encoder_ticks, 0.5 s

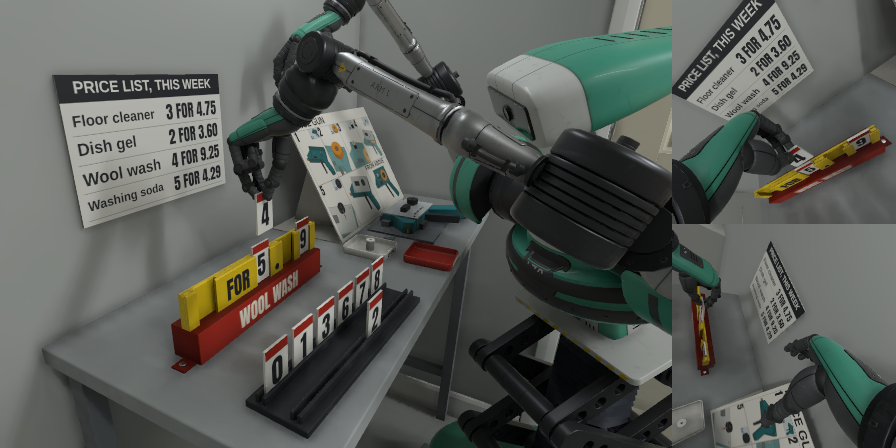R joints 27 122 38 90 117 -91 19, 474 -362 1146, 0 0 -100, 100 0 0, 96, tips 15 -12 123, 21 106 124, 4 106 125, -13 107 122, -28 104 102. L joints 135 10 -82 72 93 -70 22, 609 -123 998, 5 -4 -100, -71 70 -6, 0, tips 15 -40 125, 24 -54 125, 6 -54 125, -10 -41 56, -22 -41 51. Torso joints 75. Base. Camera 695 504 1178, -29 -89 -35, -95 30 2
2351,3438,2480,3071,3376,1014,2265,96,15,-12,123,21,106,124,4,106,125,-13,107,122,-28,104,102,3579,2160,1116,2865,3103,1255,2299,0,15,-40,125,24,-54,125,6,-54,125,-10,-41,56,-22,-41,51,75,0,0,2048

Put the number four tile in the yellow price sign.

2352,3439,2481,3069,3376,1012,2264,96,15,-12,123,21,106,124,4,106,125,-13,107,122,-28,104,102,3543,2191,1123,2690,3152,1250,2073,0,16,-55,119,22,-48,123,6,-46,122,-10,-42,56,-21,-41,51,74,0,0,2048
